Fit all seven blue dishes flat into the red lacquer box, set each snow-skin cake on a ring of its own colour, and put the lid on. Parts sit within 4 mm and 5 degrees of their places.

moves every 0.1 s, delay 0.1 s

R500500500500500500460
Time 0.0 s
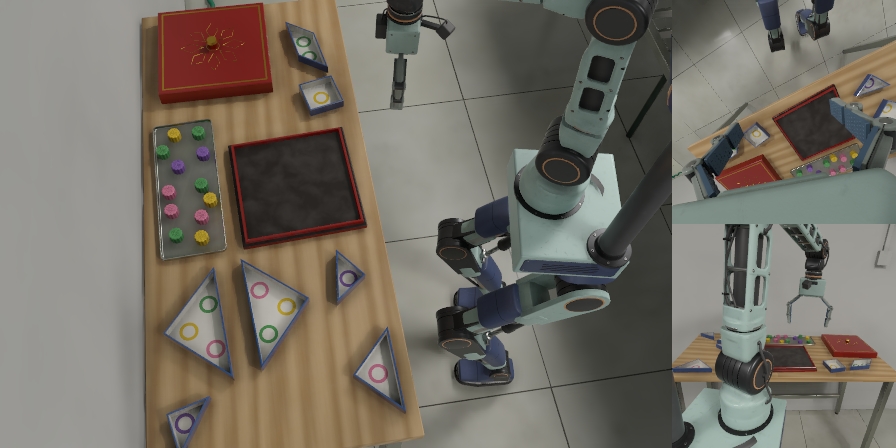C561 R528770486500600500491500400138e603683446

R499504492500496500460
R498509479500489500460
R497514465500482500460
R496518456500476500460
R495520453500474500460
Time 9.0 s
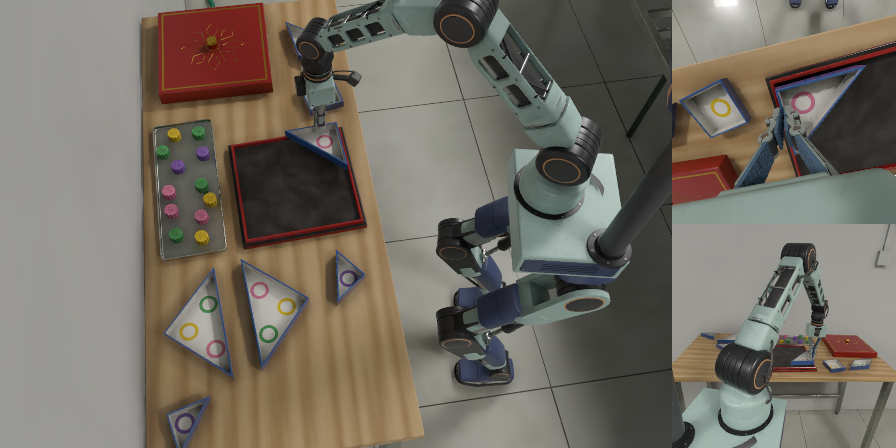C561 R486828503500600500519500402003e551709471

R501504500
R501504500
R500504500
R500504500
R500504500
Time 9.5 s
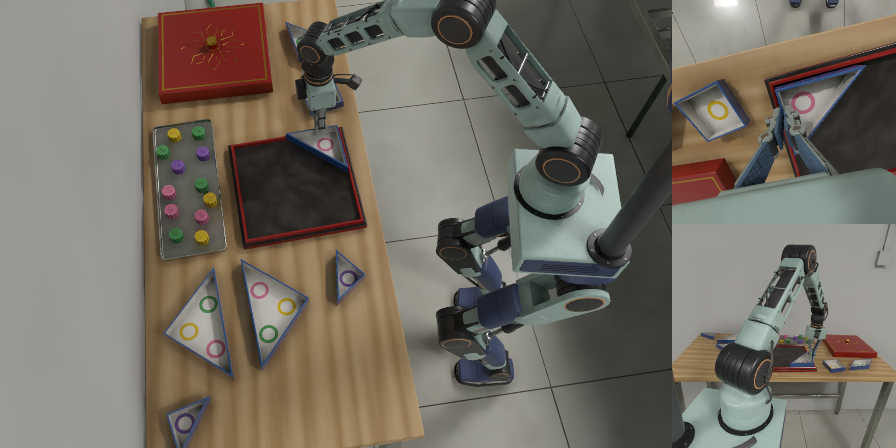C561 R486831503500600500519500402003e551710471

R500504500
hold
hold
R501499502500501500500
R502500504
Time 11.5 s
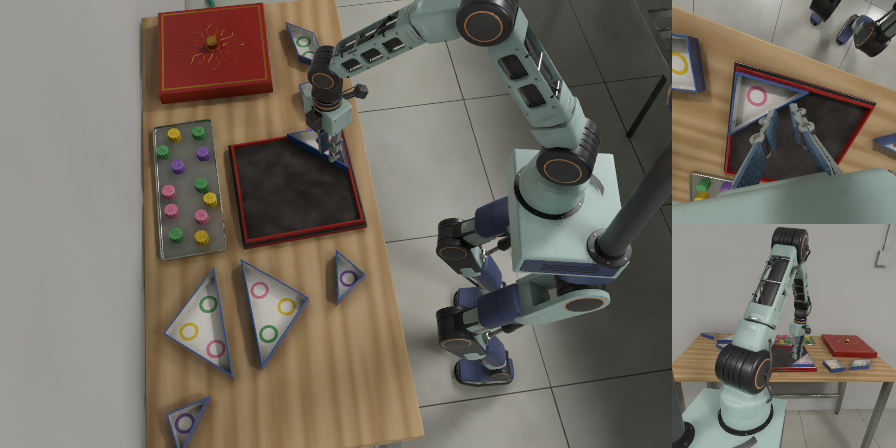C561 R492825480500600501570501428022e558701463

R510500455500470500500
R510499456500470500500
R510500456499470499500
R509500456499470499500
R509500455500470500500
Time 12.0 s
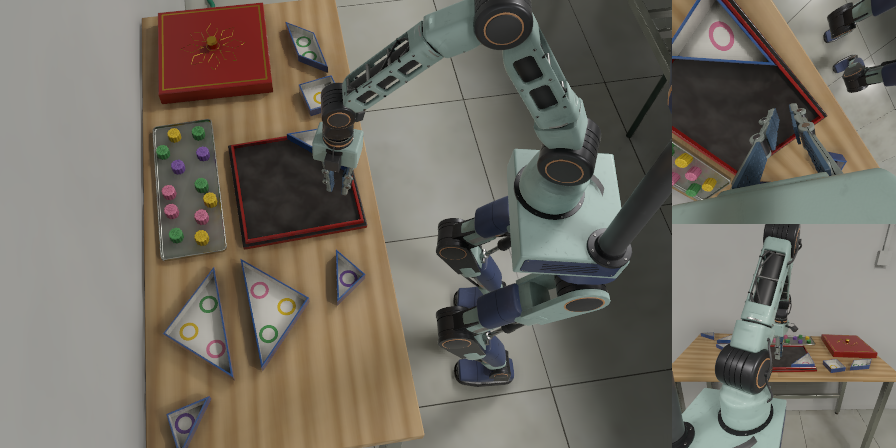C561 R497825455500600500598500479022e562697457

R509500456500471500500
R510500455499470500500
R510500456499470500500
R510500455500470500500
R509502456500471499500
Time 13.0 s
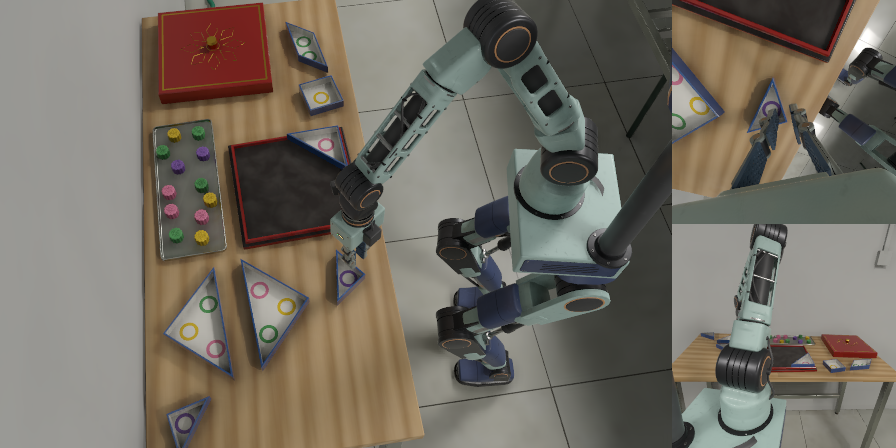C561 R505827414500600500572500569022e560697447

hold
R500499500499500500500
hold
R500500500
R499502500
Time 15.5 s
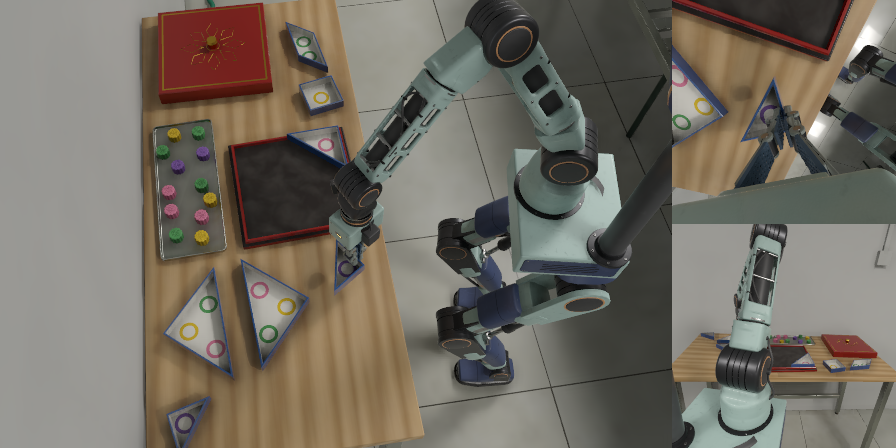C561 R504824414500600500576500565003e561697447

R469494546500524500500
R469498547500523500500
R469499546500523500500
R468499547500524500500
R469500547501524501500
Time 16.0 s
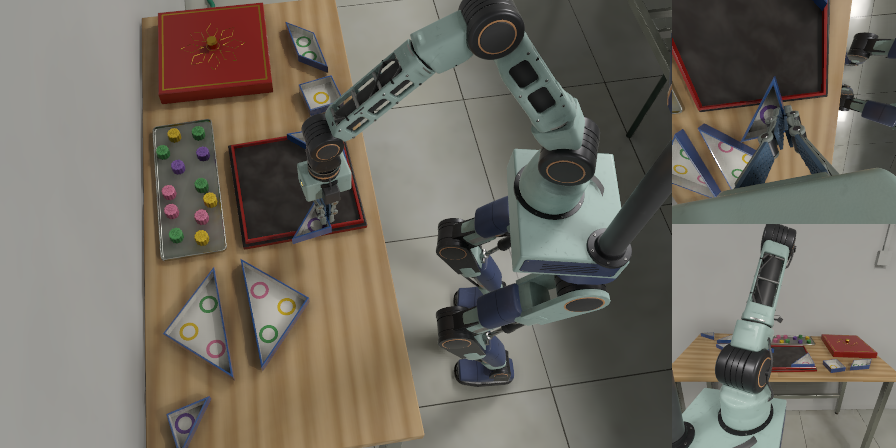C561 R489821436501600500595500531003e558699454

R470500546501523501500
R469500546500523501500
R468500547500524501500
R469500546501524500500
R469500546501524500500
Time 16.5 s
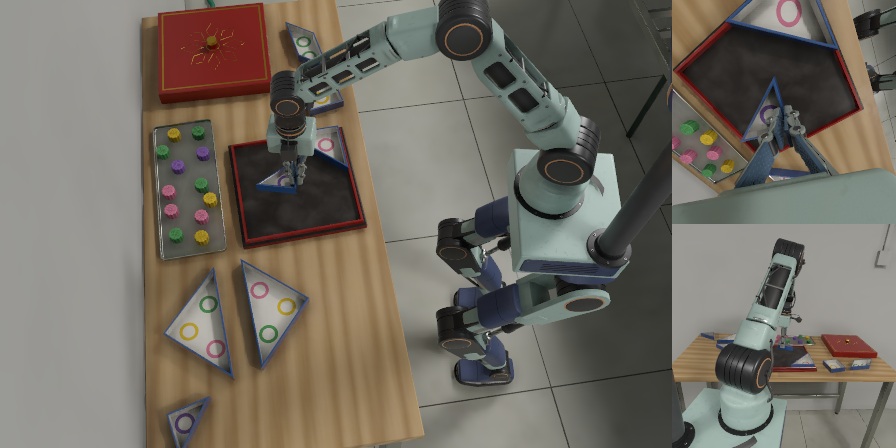C561 R471821464501600500598499482003e549708462

R470502545500523501500
R472503544500522501500
R478506533501517501500
R485508521501511501500
R492505510501506501500
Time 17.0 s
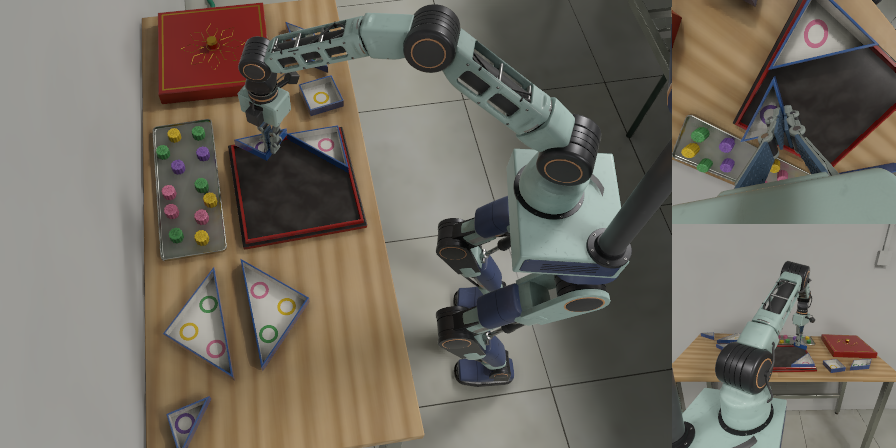C561 R458823485501600499585499448003e538723469

hold
hold
hold
hold
R501502500
R501504500
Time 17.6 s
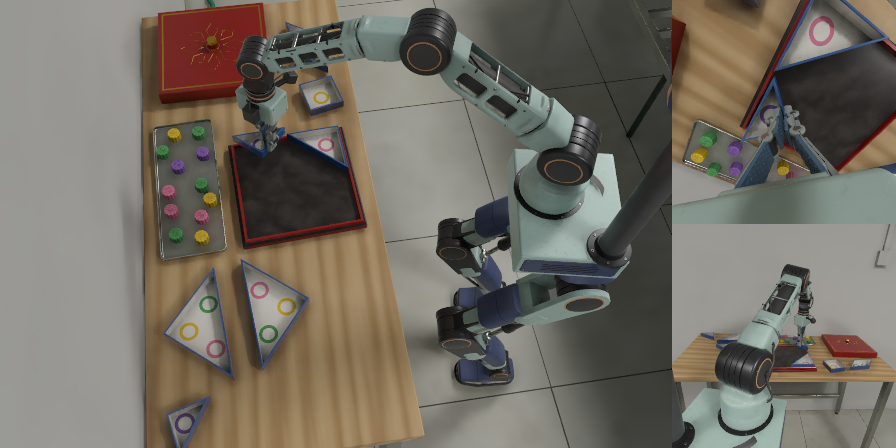C561 R456824487500600500582500443003e537725470

R501505501
R500505501
R500505500
R500505500
R500505500
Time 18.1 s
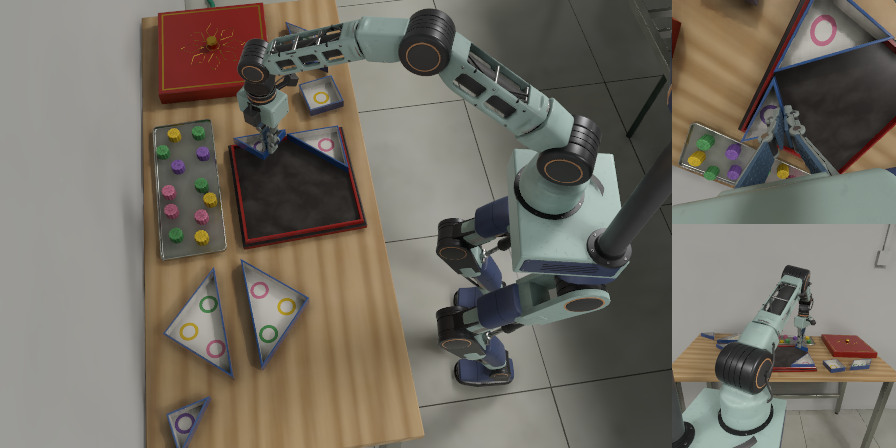C561 R456827488500600500583500444003e537726470

R500505500
R500505500
R500505500
R500505500
R500505500
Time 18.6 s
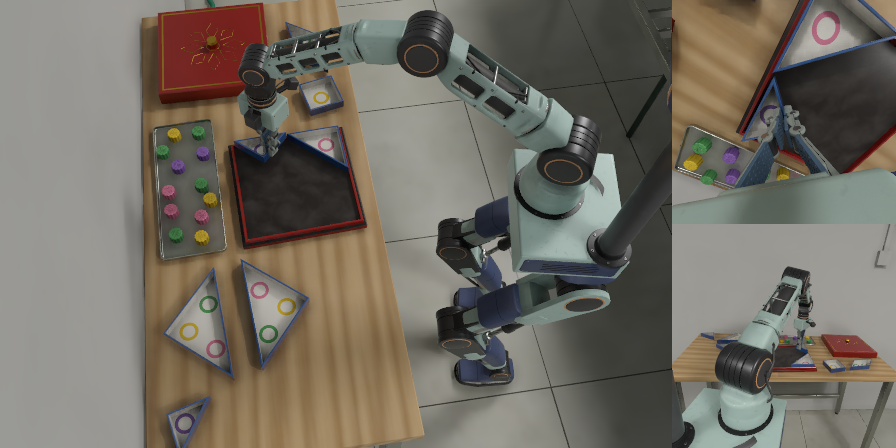C561 R456830488500600500583500444003e536727470

R500505500
R500505500
R500503500
R500501500
hold
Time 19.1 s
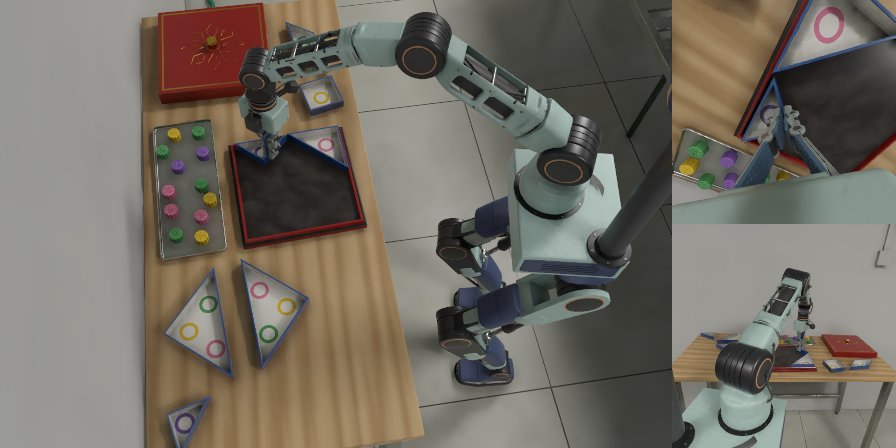C561 R456832488500600500583500444003e535729470

hold
R499500502
R499500504
hold
R499500501500500500510
R499501500500500500508
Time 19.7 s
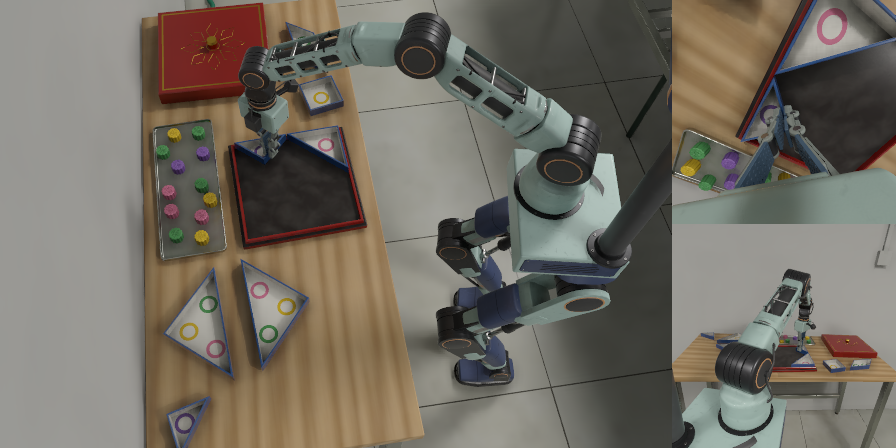C561 R456833489500600500583500444003e535729471

hold
hold
R501498500
R501487501
R503478504500502500500
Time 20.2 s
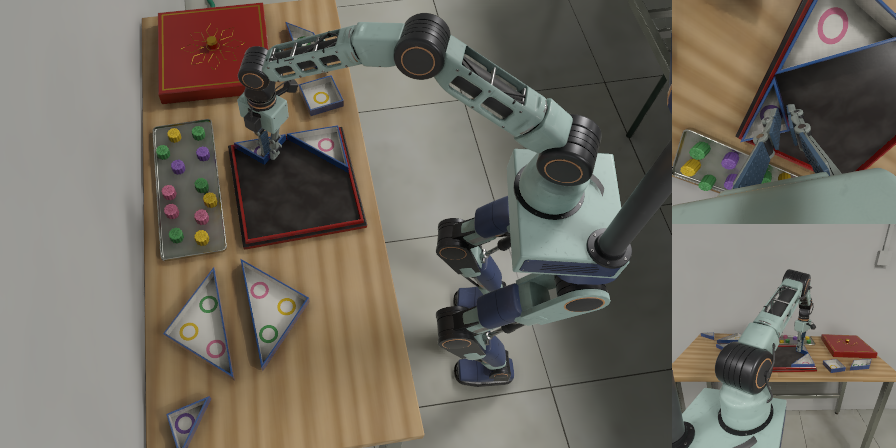C561 R456833489500600500583500444014e535729471

R515480517500509500500
R529490531500515500508
R535496538500518500500
R536498540500519500500
R535500539500518500500
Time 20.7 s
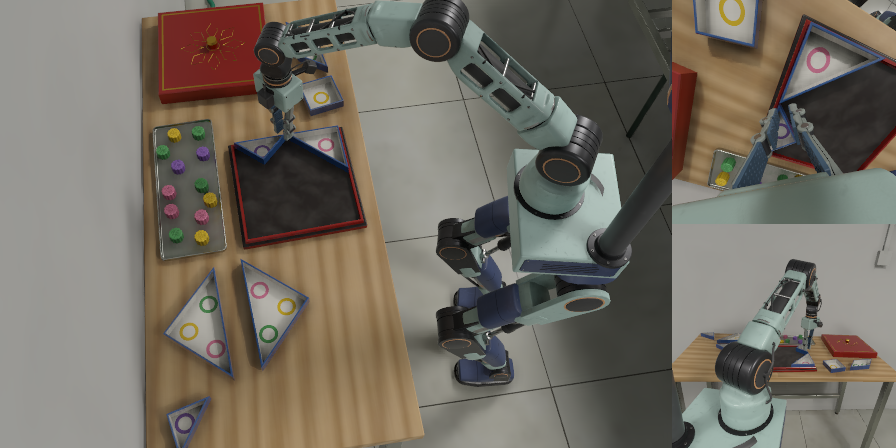C561 R466825500500600500570500429022e543720474

R535500539500518500500
R534501538500518499500
R533503536500517499500
R526505528500514500500
R517506518500509500500
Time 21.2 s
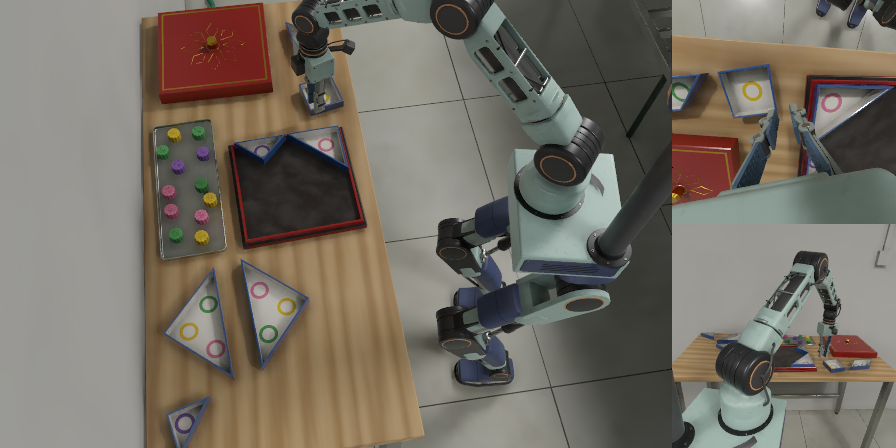C561 R484825519500600500545500411022e552714481

R508504510500505499500
R502502503
hold
hold
R500508499
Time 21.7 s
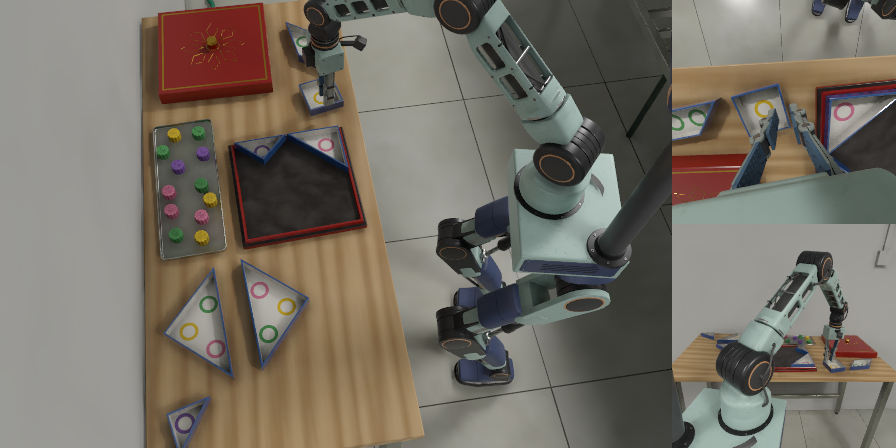C561 R490827526500600500534500406022e554714483

R500516499
R500521500
R500518500
R501512500
R500505500
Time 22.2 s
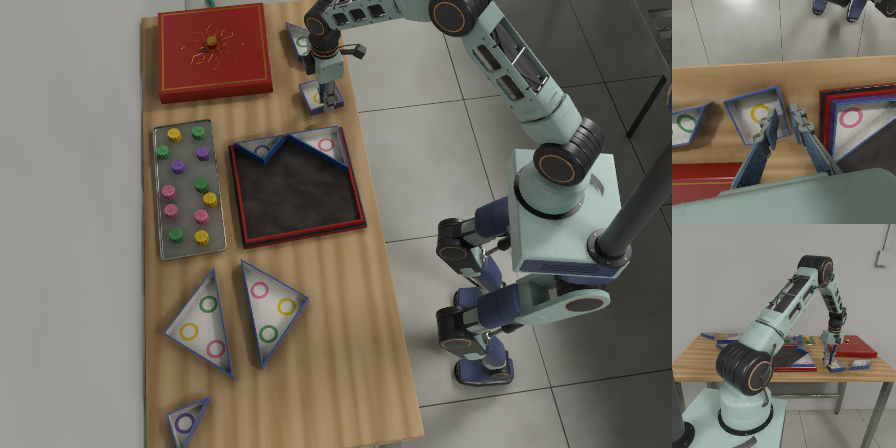C561 R490834525500600500534500406022e551717484

hold
hold
R500500500500500500478
hold
hold
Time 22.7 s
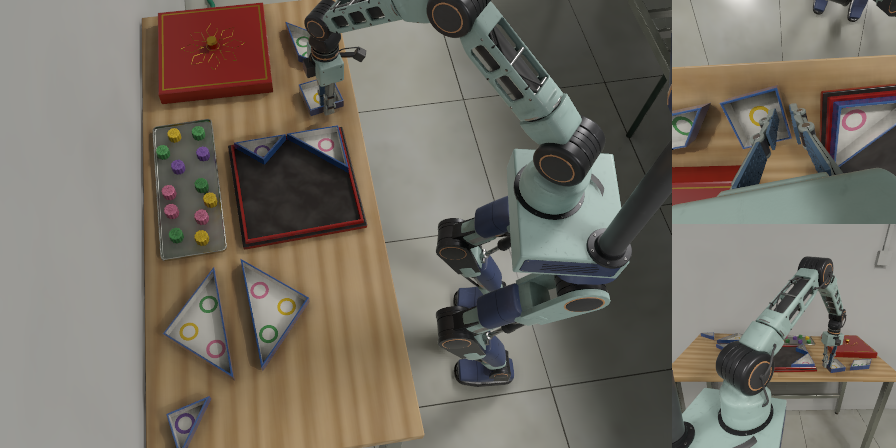C561 R490836525500600500534500406021e551718485

hold
hold
hold
R500498500
R500491500
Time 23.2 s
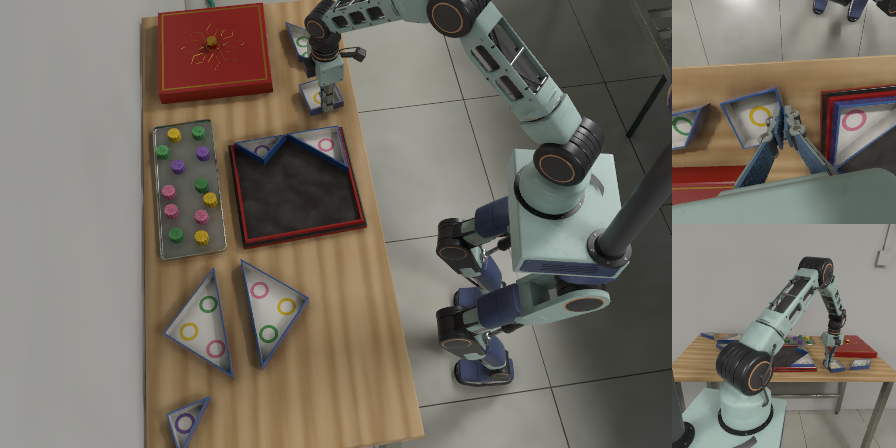C561 R490836525500600500534500406003e551718485

R500482500
R500471499
R499467496500498500500
R494473479500491500500
R490485460500484500500
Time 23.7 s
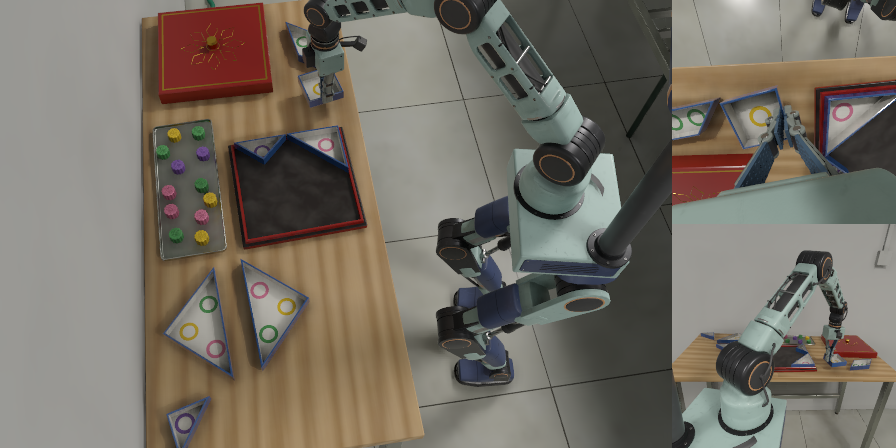C561 R490825525500600500535500406003e554713482

R488493450501482500500
R488497448500482500500
R487499448500481500500
R487500449500481500500
R487501449500482500500
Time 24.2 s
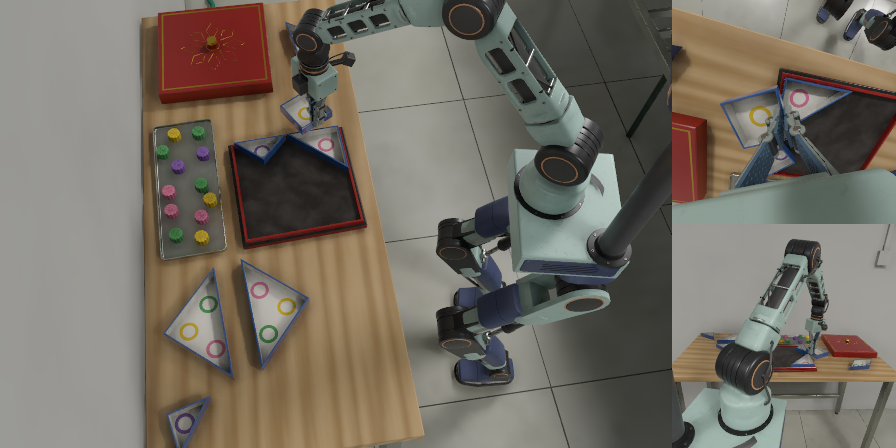C561 R484821500500600500563500422003e555707472

R489503455500483500500
R491505465499487500500
R495507477499491500500
R497504489
R499501497500499501500
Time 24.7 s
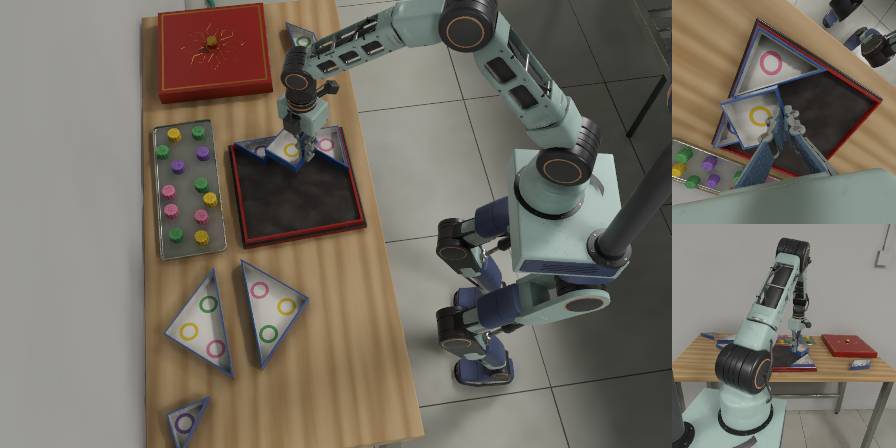C561 R478823479501600500582499443003e551707466

hold
hold
hold
R500502500
R500504501
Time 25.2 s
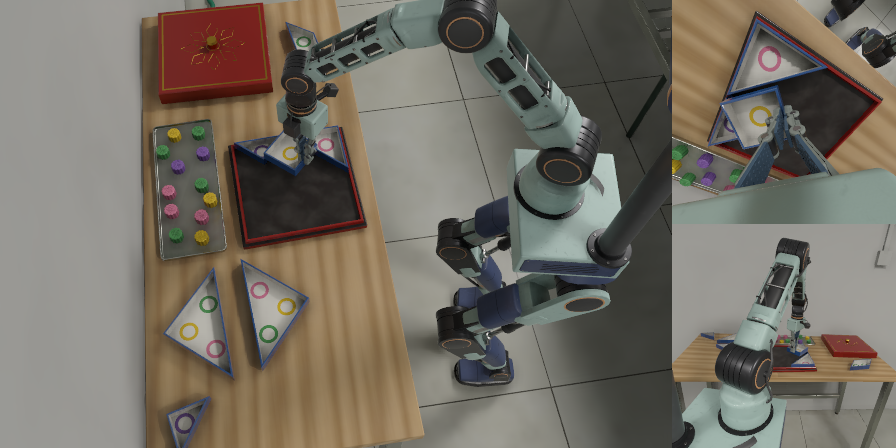C561 R478824478500600500582500443003e551707466

R500505501
R500505500
R500505500500500500500
R500505500
R500505500
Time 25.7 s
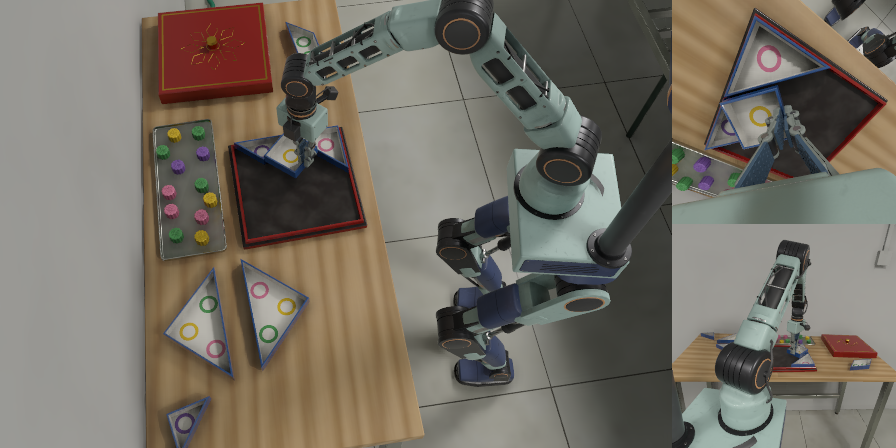C561 R478827478500600500582500443003e550709466

R500505500
R500505500
R500505500
R500505500
R500505500
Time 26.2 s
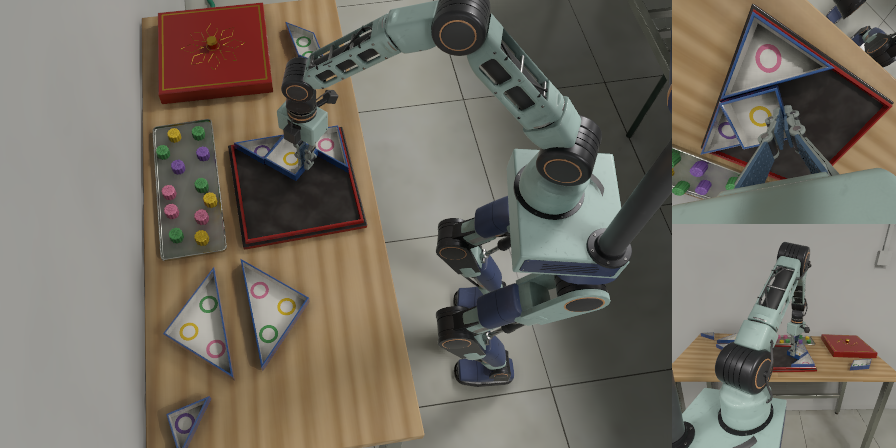C561 R478830478500600500582500443003e549710467

R500505500
R500504500
R500502500
hold
hold
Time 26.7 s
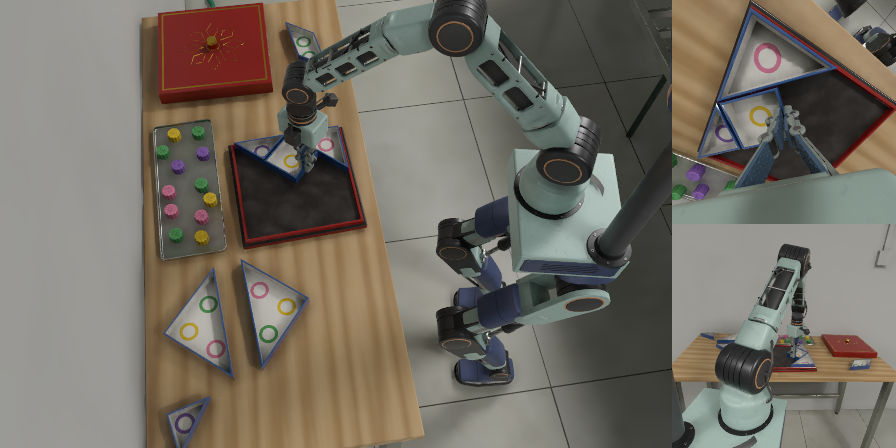C561 R478832478500600500582500443003e548711467

R498499502
R497500504500500500500
hold
R499501501500500500510
R500501500500500500508
hold
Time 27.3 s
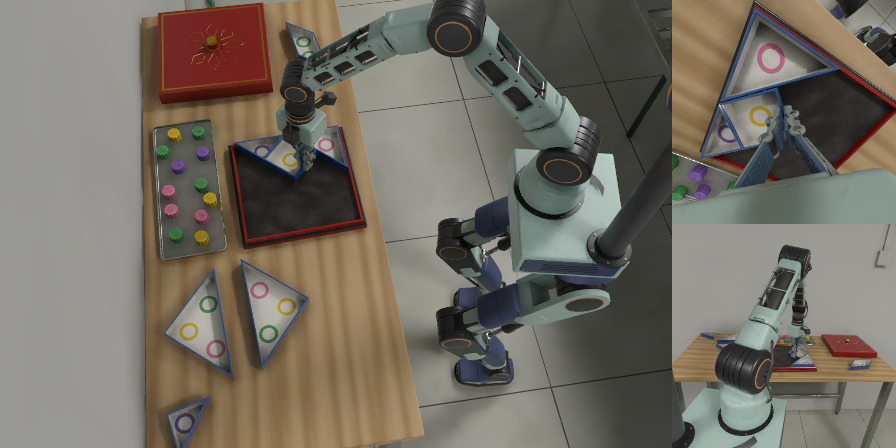C561 R477832479500600500582499443005e547712467

hold
R500498500
R500488499
R500478495
R499480477
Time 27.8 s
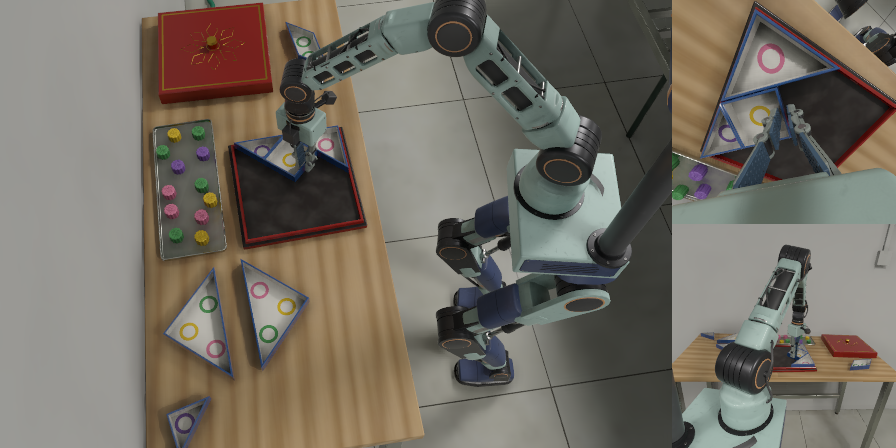C561 R477831479500600500582499443014e548711467

R498490458500499500508
R497496447
R498498446
R498500447500499500500
R498500447
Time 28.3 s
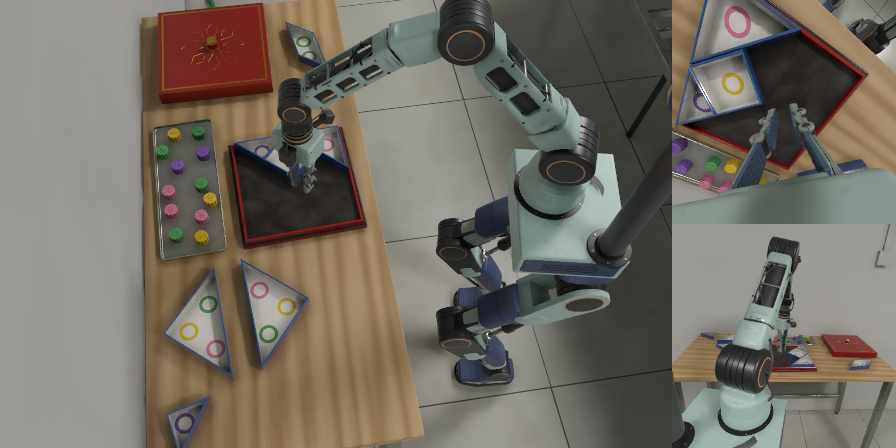C561 R476825461500600500583500444022e549707457

R498500446
R497500447
R497500445500499500500
R498500446
R498500446499499500500
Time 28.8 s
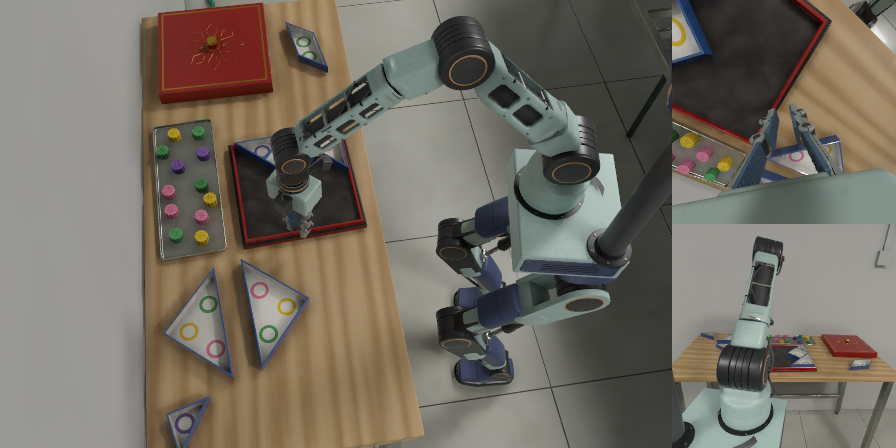C561 R474825432500600500583500445022e546708444

R497500447499499500500
R498500447
R498501446
R498502449500499500500
R498503452
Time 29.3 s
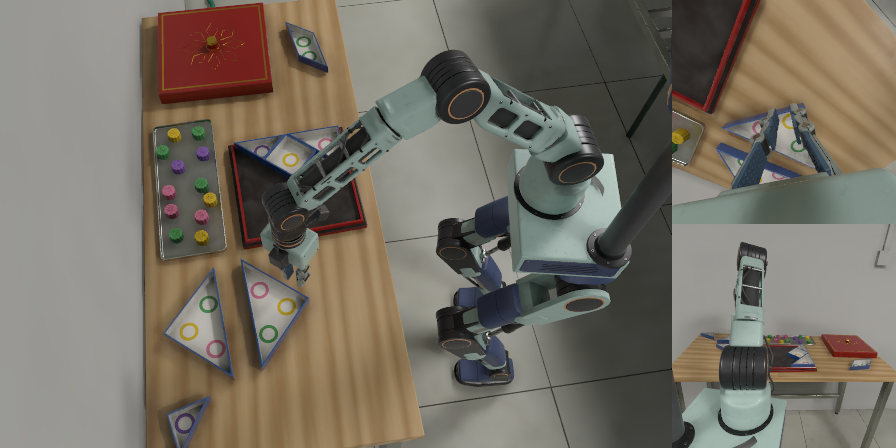C561 R472825399500600500584500446022e543713430

R498505462
R498506473
R499504488
hold
hold
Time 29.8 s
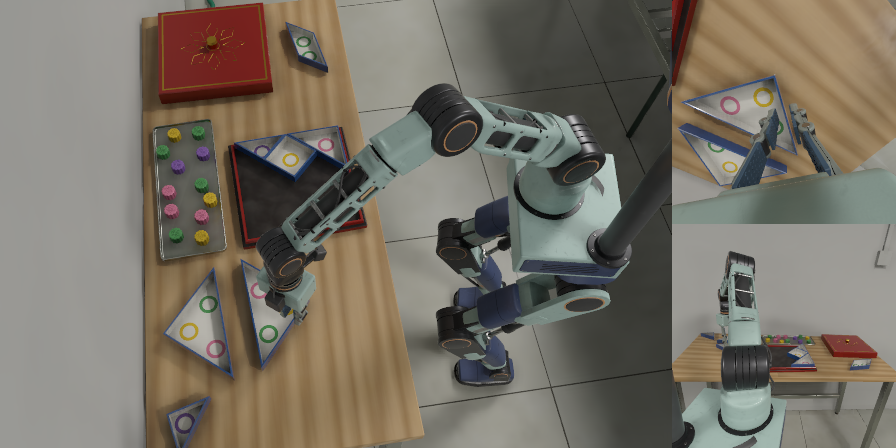C561 R471827382501600501585500447022e540719421

hold
hold
R499508501
R498515501500499500500
R499516501
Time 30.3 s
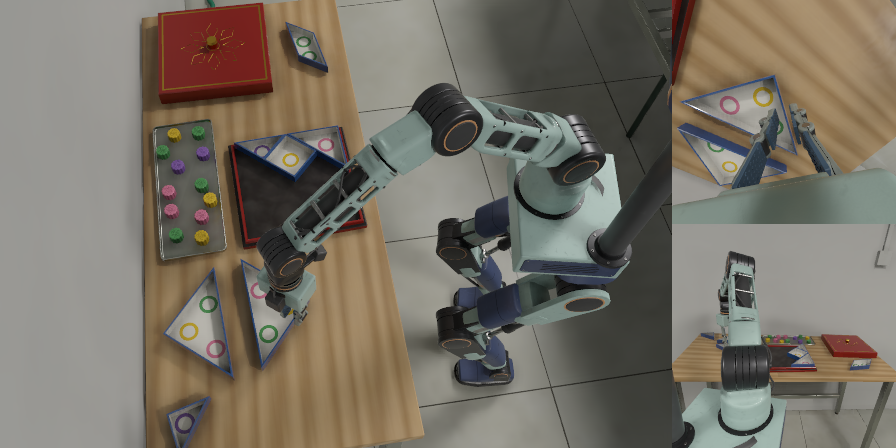C561 R471828382500600500585500447022e539720421

R500511500
R500510500
R500509500
R500507500
R500504500
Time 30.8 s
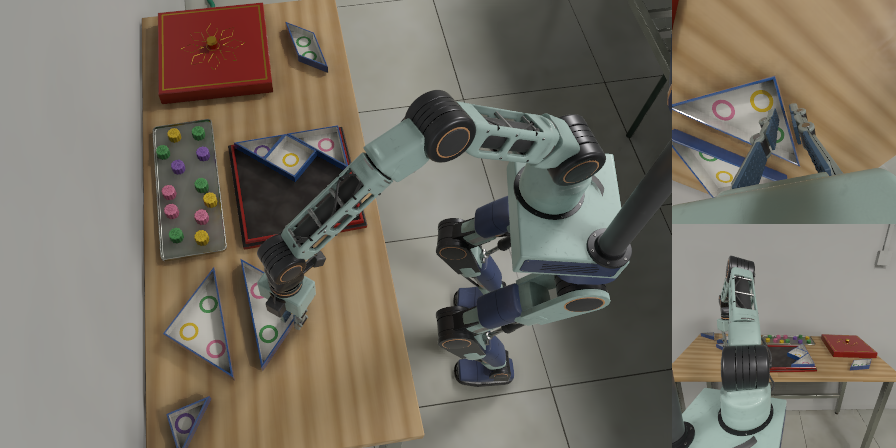C561 R471835382500600500585500448022e537723420

hold
hold
R500500500500500500478
hold
hold
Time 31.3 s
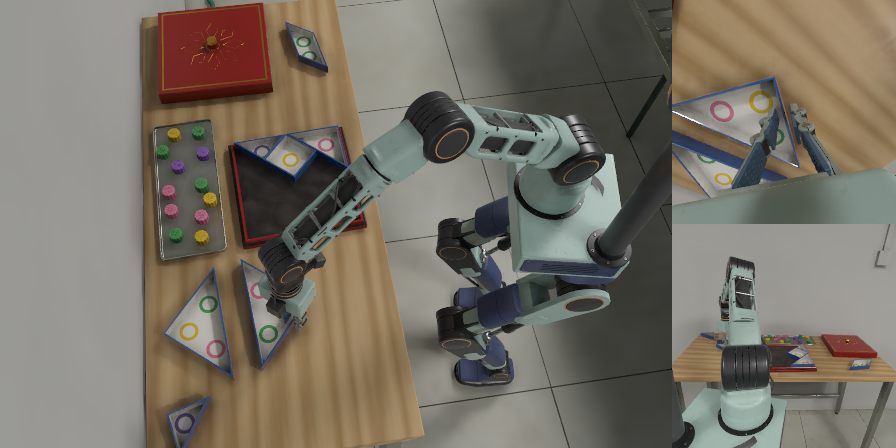C561 R471836382500600500585500448020e537723420

hold
hold
hold
R500498500
R500490500
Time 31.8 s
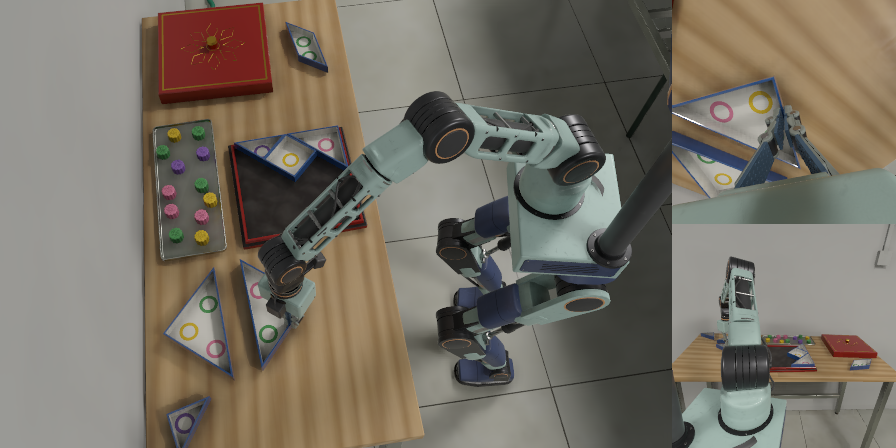C561 R471836382500600500585500448003e537723420

R500480500
R500470500
R499465504
R496472523501501501500
R494483543
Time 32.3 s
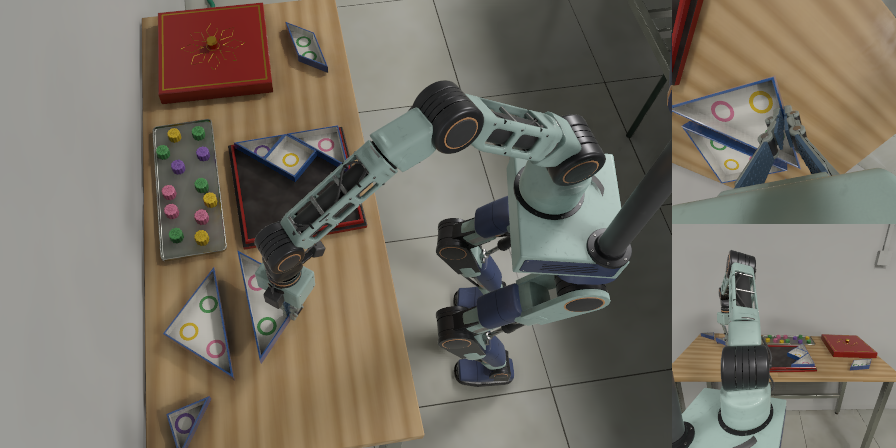C561 R470823383500600500585500447003e540718422

R493494553500501500500
R493497554
R493498553501501501500
R493498554
R493499553501501500500
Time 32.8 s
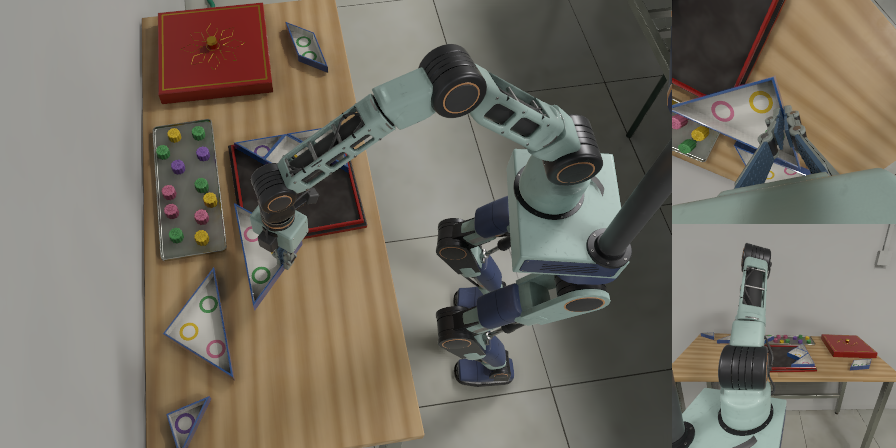C561 R467821409500600500584500446003e542712435

R492499555
R493499553501501501500
R493499553
R493500552501501501500
R493502551
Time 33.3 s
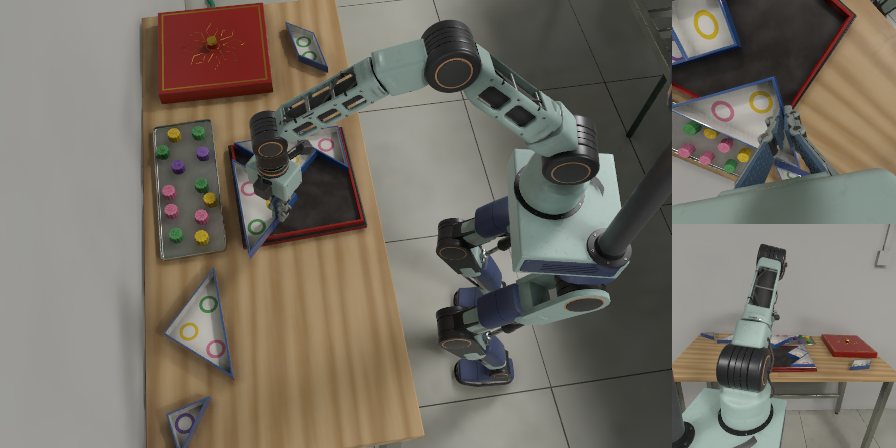C561 R464821441500600500583500445003e542712448

R495504540500501500500
R497505525
R499504512
R499500503
hold
